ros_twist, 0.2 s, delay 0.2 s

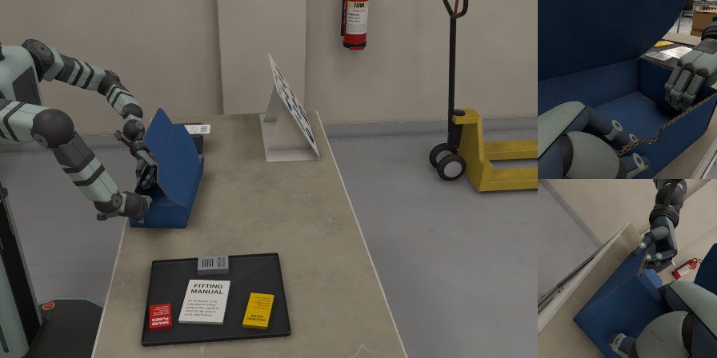R 451 -142 30, 0 27 -96, 1 96 27, 4, tips 13 35 102, 17 52 103, 4 52 102, -10 52 101. L 421 6 59, -25 -70 -67, -95 30 5, 0, tips 14 -33 104, 18 -43 105, 7 -43 106, -10 -39 102. Base. Camera 864 -1530 975, -3 86 -50, 100 2 -1

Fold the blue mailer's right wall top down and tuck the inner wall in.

right_twist: {linear: {x: 0.001, y: 0.000, z: -0.024}, angular: {x: -0.12, y: -0.01, z: 0.00}}
right_gripper: {position: 0.000}
right_thumb: {thumb_x: 0.000, thumb_y: 0.000, thumb_z: 0.000}
right_index: {index_x: 0.001, index_y: -0.012, index_z: -0.008}
right_middle: {middle_x: 0.000, middle_y: 0.000, middle_z: 0.000}
right_ring: {ring_x: 0.000, ring_y: -0.015, ring_z: -0.002}
left_twist: {linear: {x: 0.000, y: 0.000, z: 0.000}, angular: {x: 0.00, y: 0.00, z: 0.00}}
left_gripper: {position: 0.000}
left_thumb: {thumb_x: 0.000, thumb_y: 0.000, thumb_z: 0.000}
left_index: {index_x: 0.000, index_y: 0.000, index_z: 0.000}
left_middle: {middle_x: 0.000, middle_y: 0.000, middle_z: 0.000}
left_ring: {ring_x: 0.000, ring_y: 0.000, ring_z: 0.000}
cmd_vel: {linear: {x: 0.000, y: 0.000}, angular: {z: 0.00}}
